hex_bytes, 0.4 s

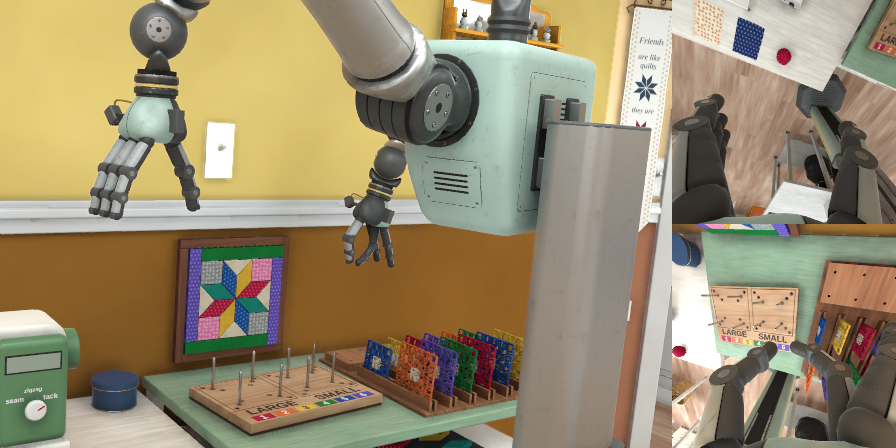R 71 338 1848, -27 96 -9, 67 25 70, 14, tips 0 -17 145, 23 102 129, 0 15 146, -23 103 129. L -246 151 1130, 0 100 0, 63 0 78, 126, tips 0 76 145, 23 -74 147, 0 -74 147, -23 -74 147. Base. Camera 635, 1 14 99, 100 -8 0

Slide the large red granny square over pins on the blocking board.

73D8AB81E76C851A98DBC8007F47FD80080080080080C8008008008008077F9804800800800000800800800800800800800800800800800800800800800
